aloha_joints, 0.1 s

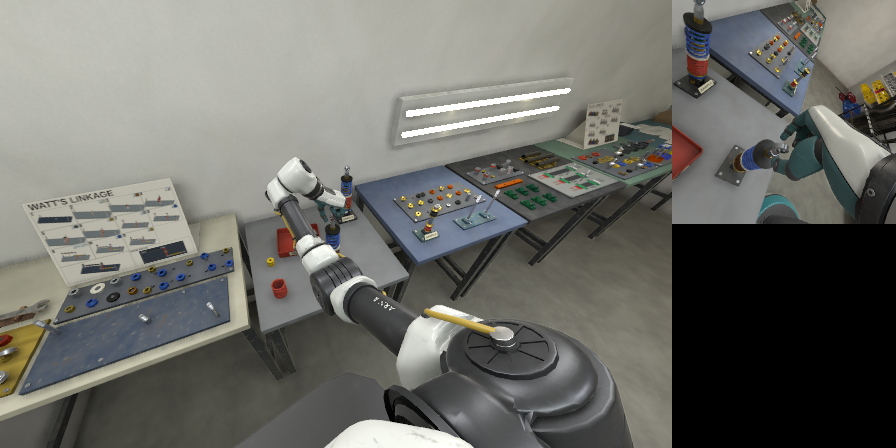R joints 48 0 61 -39 -111 86, 558 -342 301, -1 0 -100, -18 -98 0, 17, tips 15 24 124, 16 70 126, 6 43 74, -10 40 66, -21 39 60. Torso joints 438. Base. Head -32 43. Camera 64 -47 807, 62 -39 -68, -53 -85 0
[0.839, 0.009, 1.060, -0.685, -1.935, 1.501, 0.18, 0.015, 0.024, 0.124, 0.016, 0.070, 0.126, 0.006, 0.043, 0.074, -0.010, 0.040, 0.066, -0.021, 0.039, 0.060, 0.438, 0.000, 0.000, 0.000, -0.560, 0.749]

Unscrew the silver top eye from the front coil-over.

[0.838, 0.008, 1.061, -0.684, -1.930, 1.492, 0.17, 0.015, 0.027, 0.124, 0.015, 0.067, 0.126, 0.006, 0.044, 0.073, -0.010, 0.040, 0.065, -0.021, 0.039, 0.059, 0.438, 0.000, 0.000, 0.000, -0.558, 0.749]
